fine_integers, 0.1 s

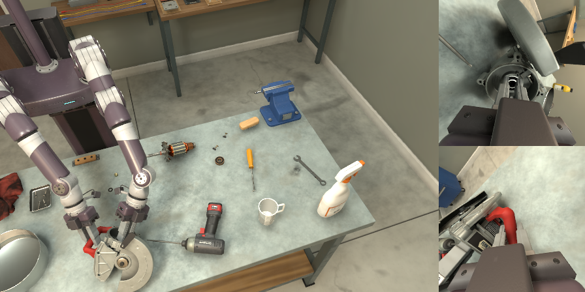R 664 70 968, 58 9 -81, -33 -88 -34, 22. L 689 176 981, 51 -54 -67, 18 -70 69, 16. Base. Camera 1206 388 2007, -60 16 -78, 30 95 -3
66436,7017,96813,-27130,6215,-8446,2224,68889,17636,98082,23291,4695,5606,1562,0,0,0

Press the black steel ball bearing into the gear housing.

66303,7138,96833,-27174,5997,-8340,0,69303,17083,97174,23317,4753,5589,1594,1,-22,-5
